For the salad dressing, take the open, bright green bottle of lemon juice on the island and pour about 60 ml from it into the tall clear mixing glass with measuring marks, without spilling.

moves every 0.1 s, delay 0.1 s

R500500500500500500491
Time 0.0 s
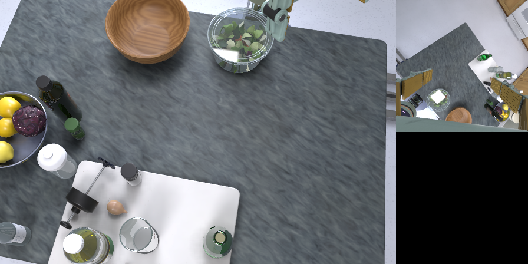C570 R549623343496596471418481447176e564489472

R499502499500500499500
R497506496499500497482
R492513491497500494500
R486521486494500491484
R482527483492500489500
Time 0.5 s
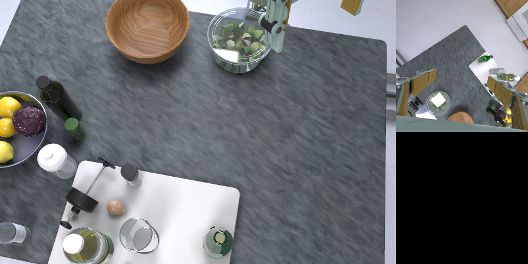C570 R546629339504594467416485447150e561490468

R481529482492500489500
R481529482492501490491
R481530482491502490500
R480530482491503491500
R481530482491503491491
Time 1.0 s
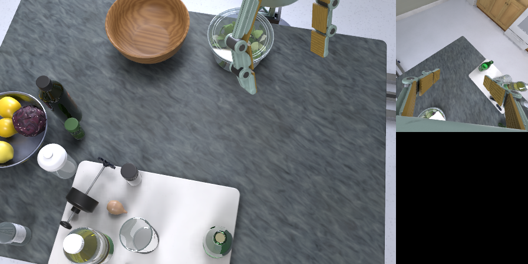C570 R536645330521587455413495450140e550495453

R482529482491503491500
R482529482490503492490
R482529483490503493500
R483529482489504493500
R483530482489505493491
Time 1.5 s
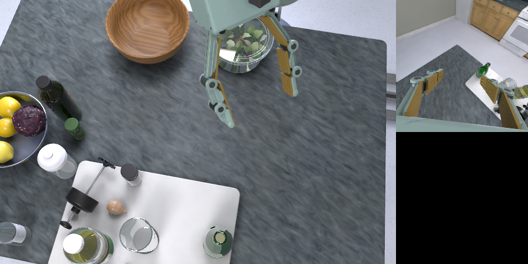C570 R527660320531575441411501455122e534505436

R482532482488505493500
R482534481486506494491
R481536480486507494500
R483535481485507495500
R484535482485507496500
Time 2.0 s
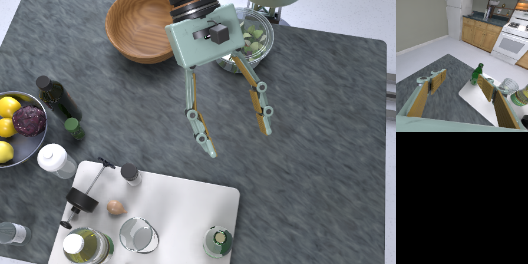C570 R518678310532556424407503463105e516522415

R485535482486508496500
R486533483486508496500
R487533483486508497500
R487533483486508498500
R489533483486509498500
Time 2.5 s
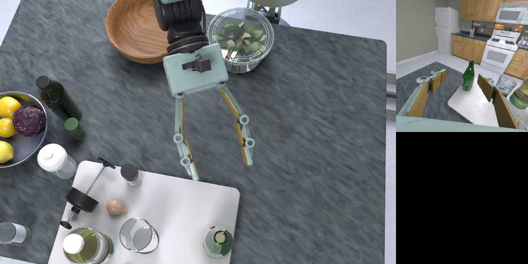C570 R511696300524535410403501474105e500549393

R489533483486509498500
R492532483488507499500
R495527484491505499500
R498519488494504500500
R500512491
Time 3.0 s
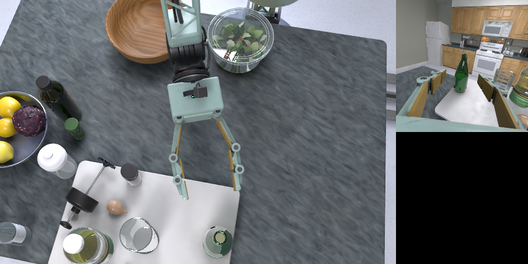C570 R507710292516519403401500484105e495576377

R501506495
R501502498
hold
hold
hold
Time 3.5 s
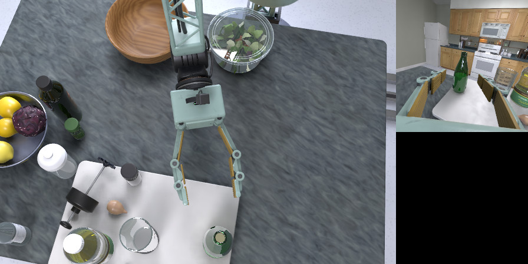C570 R507712291515518403401499485105e496579375

R500504496
R501508491
R502514482
R503517476
R504519471
R504518469500501500500
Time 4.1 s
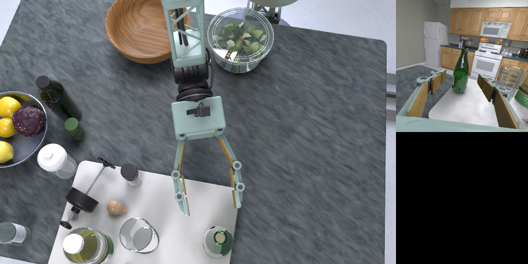C570 R508718282515518403401500484105e499587369

R505515467
R505512467
R504507471
R503503477
R502501484
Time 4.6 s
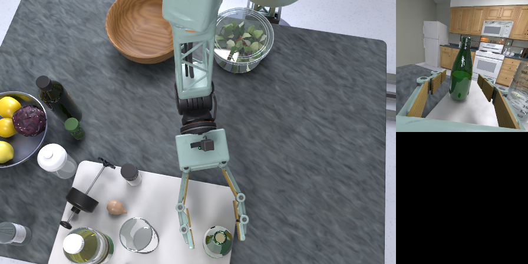C570 R511725265515517403401500484105e505594363

R501500490
R501500496
hold
hold
R500500500500500500460
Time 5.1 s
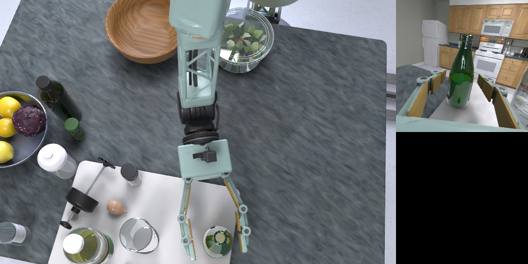C570 R511725262515517403401500485105e507594362

R500500500500500500460
R500500500500500500460
R500500500500500500460
R500500500500500500460
R500500500500500500460
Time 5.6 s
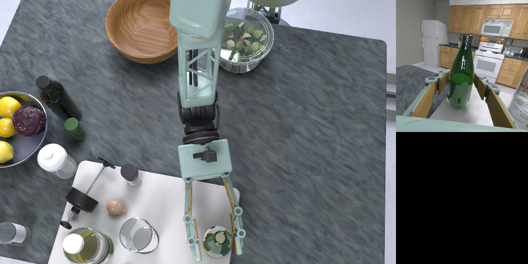C570 R511725262515517403401500485066e507594362

R500500500500500500490
R500500500500500500490
R500500500500500500490
hold
hold
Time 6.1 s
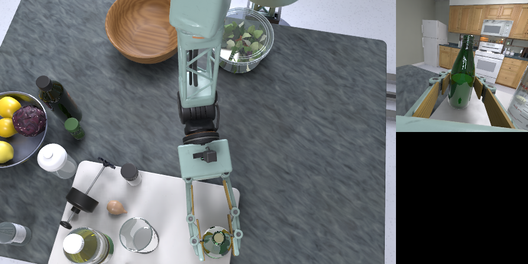C570 R511725262515517403401500485065e507594362

hold
hold
hold
R500495500
R500490500
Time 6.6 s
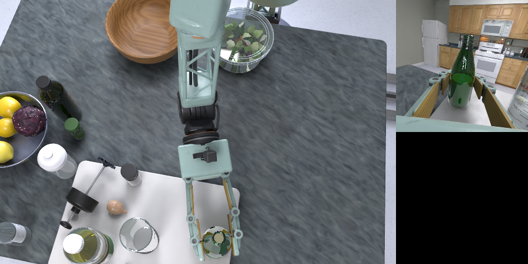C570 R511725262515517403401500485065e507593362

R500480501500501499500
R499473502501502497500
R498471504503504492500
R497475505505506487500
R497482506505507485500
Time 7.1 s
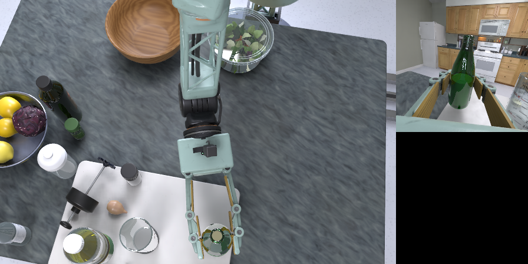C570 R511714263512519403401509490065e510580367

R496486506505507485500
R495489507506507485500
R494490507507506485500
R494492508507505485500
R494493508507505484500
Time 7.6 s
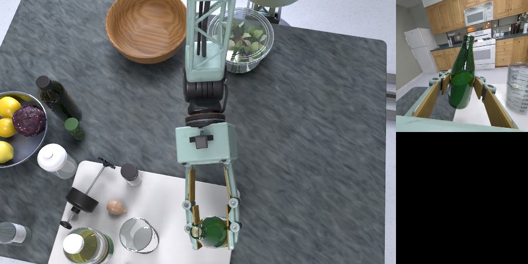C570 R508708267507528404407537504065e513568373

R494494508507505484500
R493494507508504485500
R493496507508503485500
R492496507508502484500
R492497507507502483500
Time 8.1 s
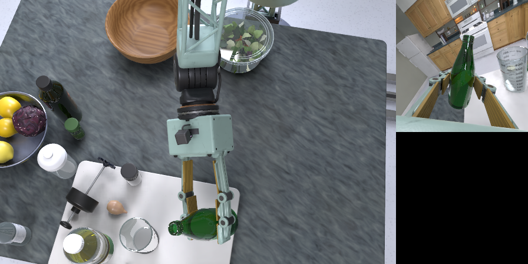C570 R505705270509538408423561518065e511559380

R491497506507501483500
R491497505506501484500
R490498504506501484500
R491498503505500484500
R491499502505500485500
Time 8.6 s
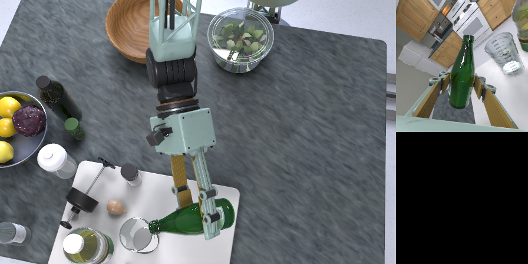C570 R500705273520545413446579528065e503557385

R492499501504500487500
R493499500503500489500
R495499500502500491500
R496498500501500493500
R498498500501500495500
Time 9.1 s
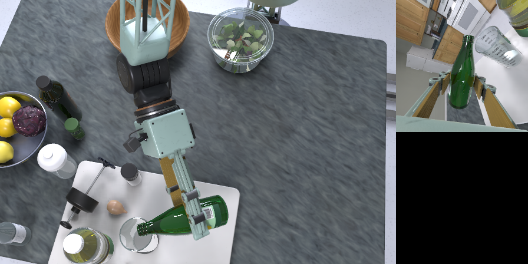C570 R497705273530545416463587533065e497560387

R498499500
R499499500500500499500
hold
hold
hold
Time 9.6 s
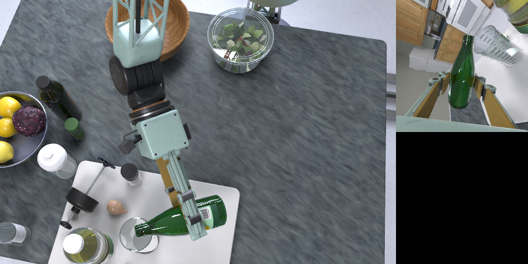C570 R496704273532544416467588534065e496560387

hold
hold
hold
hold
hold
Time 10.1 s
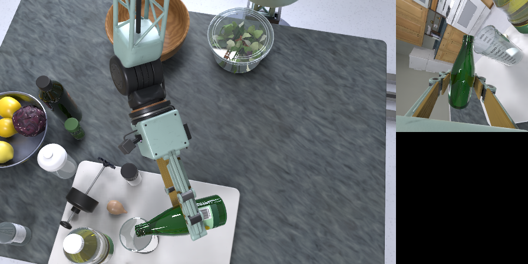C570 R496705273532544416466588534065e496560387

hold
hold
hold
R501498501501500497500
R503496502502500494500
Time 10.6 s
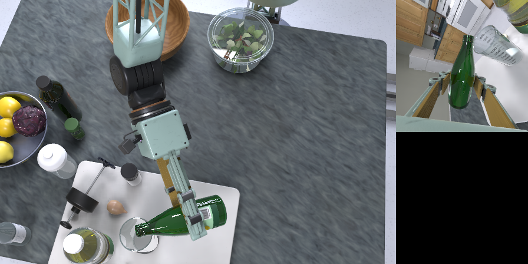C570 R496704273532544416467588534065e496560387

R504494502503500492500
R503494502503500491500
R502495502502500492500
R501495501501500494500
R501496501501500496500
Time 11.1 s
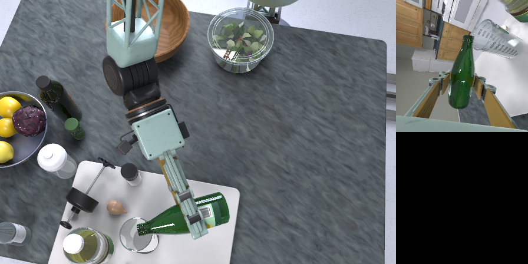C570 R498702274538543418480590538065e494560388

R501497501501499497500
R500498500
hold
hold
hold
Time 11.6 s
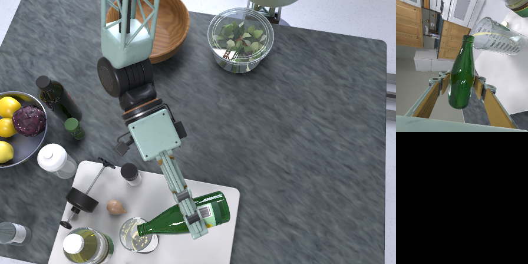C570 R498702274540543419482590539065e494561388

R500498501500501500500
R500498501500501499500
R500498500500500499500
hold
hold
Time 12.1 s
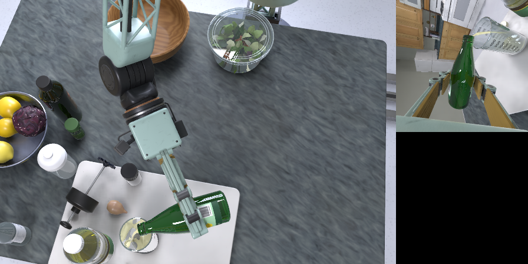C570 R498701274540542419483591539065e494561388

hold
R500499501
hold
R500498501500500499500
hold
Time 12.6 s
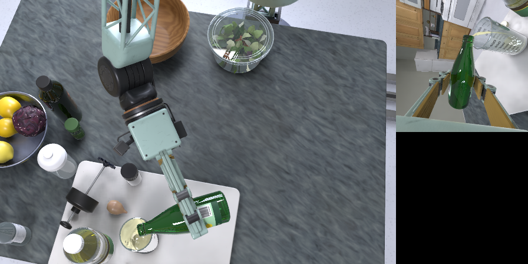C570 R498701274540542419484591539065e494560388

hold
hold
R500498500
R500498500501500499500
hold
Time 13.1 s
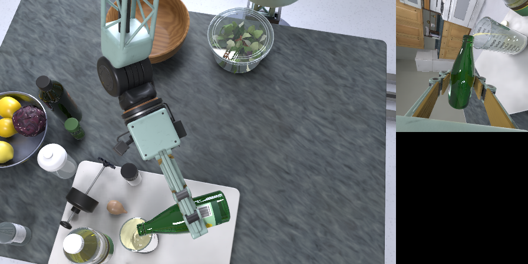C570 R498701274540542419484591539065e494560388

hold
hold
R500498501
R500498501500500499500
hold
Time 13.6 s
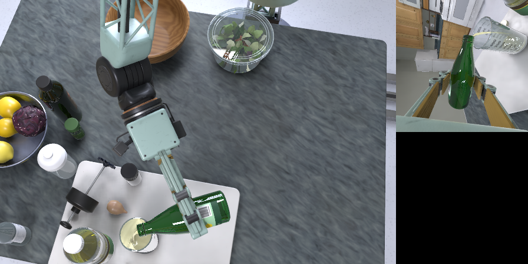C570 R498701274541542419485591540065e494560388

R499499500
hold
hold
hold
hold
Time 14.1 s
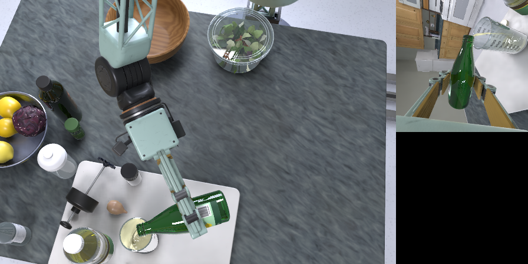C570 R498700274541542419486591540065e493560388

hold
hold
hold
hold
hold
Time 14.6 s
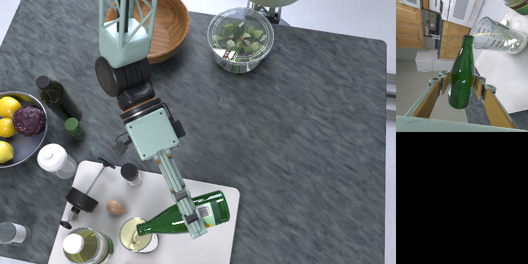C570 R498700274541542419486591540065e493560388

hold
hold
hold
R500498500
R500498500500500499500
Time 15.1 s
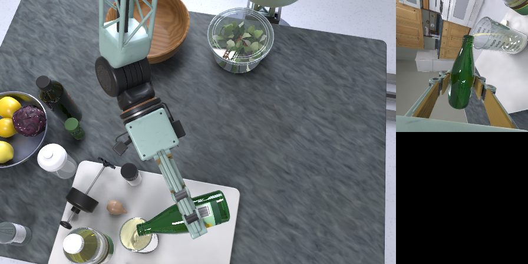C570 R498700274541542419486591540065e493560388

hold
hold
R500500501500500501500
R500504501499500506500
R500508500497500511500
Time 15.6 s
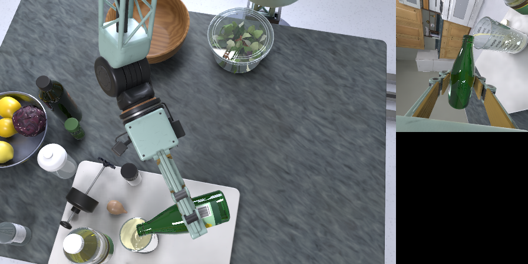C570 R498700274541542419485591539065e494560388

R500510500496500514500
R500509500497500514500
R500507500497501512500
R499505500498501510500
R500502501498500508500
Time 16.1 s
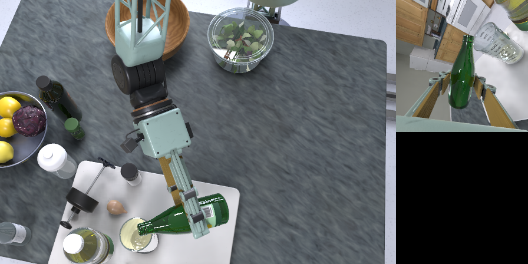C570 R497705274530544416464587533065e497560386

R503500501498500508500
R506499500498500510500
R509499500497500514500
R511498500496500516500
R511498498495500517500
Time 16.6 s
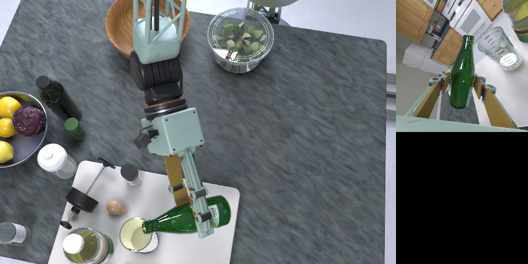C570 R500706274521545413446580528065e504558384

R510499496494499517500
R509500496494499517500
R509500494493499517500
R509501493493498517500
R508501492493497516500
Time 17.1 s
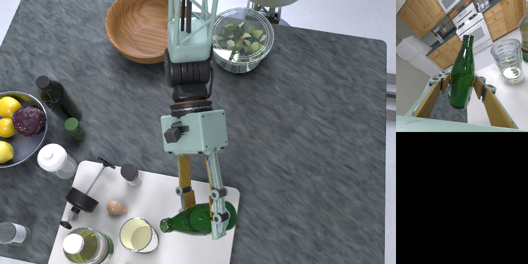C570 R505706272509539408423561519065e512560378

R507502492493497516500
R507503492492496516500
R507504492492495515500
R506505492492494515500
R505506492492494515500
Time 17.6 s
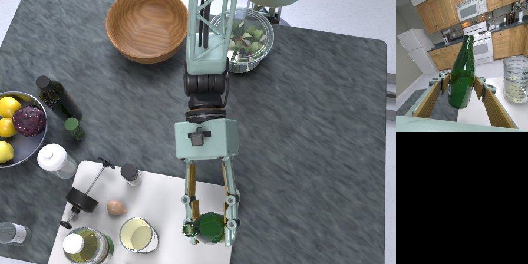C570 R509708267505529404407536506065e514570371

R504508492493493515500
R504509493494493515500
R503512494495493514500
R503514494495494512500
R502518496497494509500
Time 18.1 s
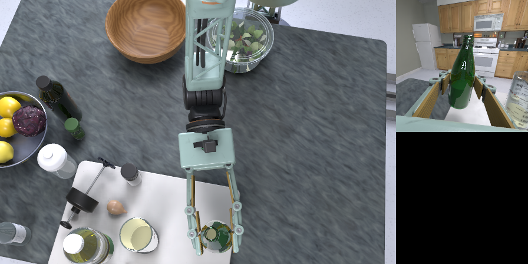C570 R511713263510520403401508491065e510582366

R501520498498495506500
R500520499499497503500
R501517500
R501512500
R500507501
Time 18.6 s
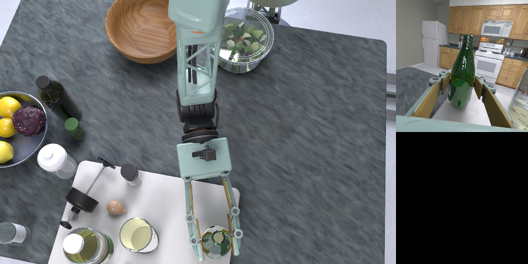C570 R511723262515517403401500485065e507593363

R500504500
hold
hold
R500500500500500500539
hold
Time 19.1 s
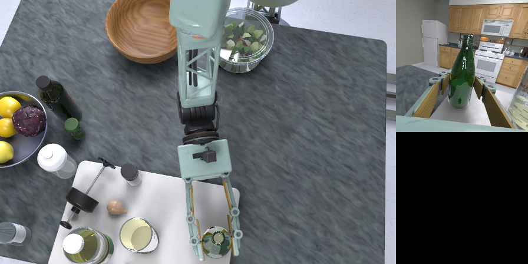C570 R511725262515518403401500485065e507594362

hold
hold
hold
hold
hold
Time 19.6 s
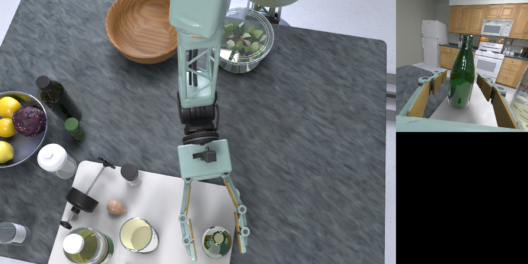C570 R511725262515517403401500485104e507594362

hold
R500500502
R500499506
R498498512
R497495520
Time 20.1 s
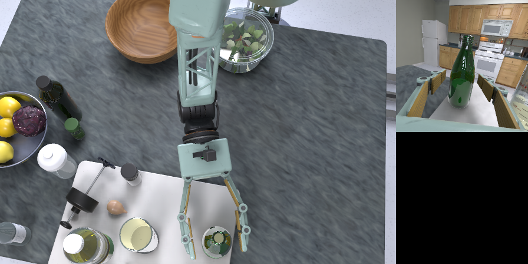C570 R511725263515518403401500485105e506593363

R496491529
R495486537
R494480540502499500500
R494474539507499501500
R495470536511499502500
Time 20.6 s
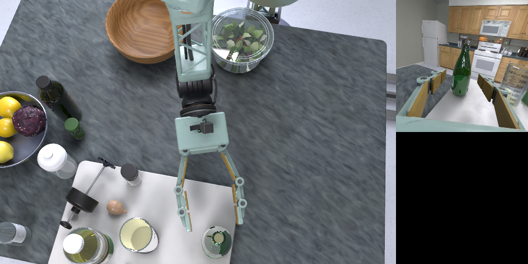C570 R508718281513520403401500486105e501579372

R496467529513499502500
R496467523514499501500
R497468518512499501500
R498470514508499501500
R499478508505499501500
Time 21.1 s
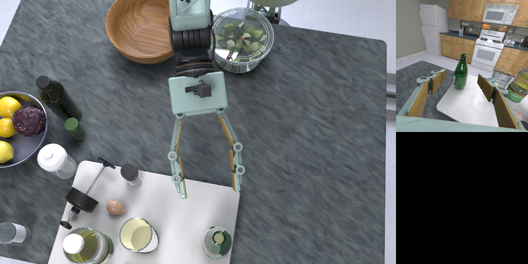C570 R506701295513539409401500486105e506549390

R499485504
R500492502
hold
hold
hold
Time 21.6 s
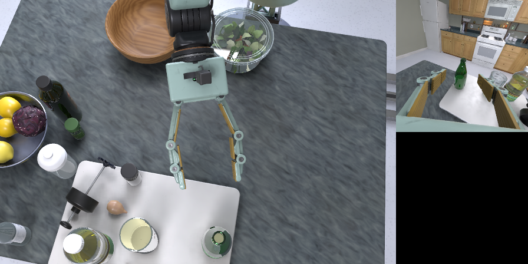C570 R506695297513542410401499485104e507544394

hold
hold
hold
hold
hold
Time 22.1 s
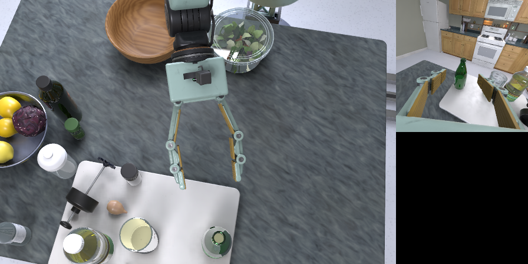C570 R506695297513542410401499485105e507544394

hold
hold
hold
hold
hold
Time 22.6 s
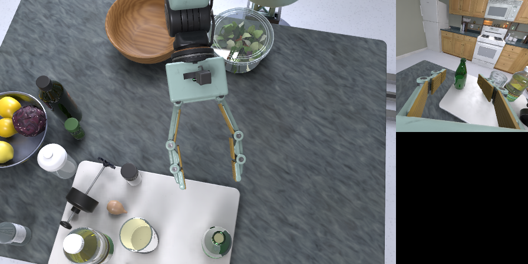C570 R506695297513542410401499485105e507544394

hold
hold
hold
hold
hold
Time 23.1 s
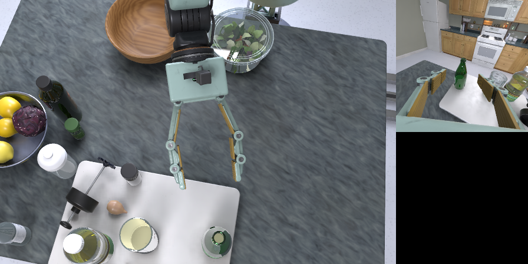C570 R506695297513542410401499485105e507544394

done
